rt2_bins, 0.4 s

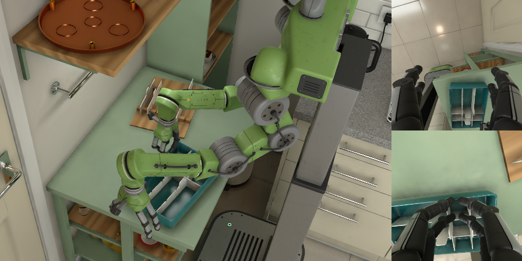R 413 71 855, 1 0 -100, -31 -95 0, 5, tips 19 -10 146, 18 11 146, -18 11 146, -18 -10 146. L 345 463 972, 0 -1 -100, 97 -26 0, 126, tips 18 74 147, 18 -74 147, -18 -74 147, -18 74 147. Base. Camera -61 1252 2269, 21 -67 -71, -93 -37 8

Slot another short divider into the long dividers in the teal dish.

0 163 61 128 128 128 76 238 128 127 128 128 129 129 128 129 129 128 128 128 128 128 128 128 128 128 0 128 128 128 128 128 128 128 128 128 128 128 128 128 128 128
